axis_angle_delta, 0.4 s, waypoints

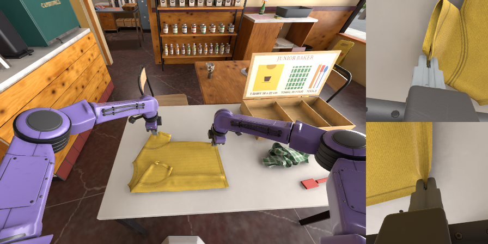R 574 -167 35, 14 0 -99, 99 6 14, 3. L 626 151 64, 10 0 -100, -99 -5 -10, 3. Base. Head 0 46. Camera 131 0 653, 70 0 -72, 0 -100 0

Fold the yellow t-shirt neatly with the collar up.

right position: -1.5 -0.1 1.2; rotation: 0.11 -0.99 -0.01 6.4; gripper: 0.0
left position: -3.9 -0.2 3.1; rotation: -0.01 -1.00 0.01 4.0; gripper: 0.0
base: 0.0 0.0 0.0
